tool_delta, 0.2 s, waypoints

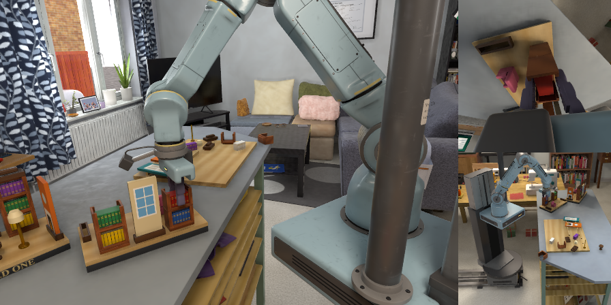R -133 298 623, -1 100 -1, 50 0 -87, 30. Camera 393, -1 32 95, 100 4 0

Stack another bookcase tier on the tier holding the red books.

R501498480500501500500
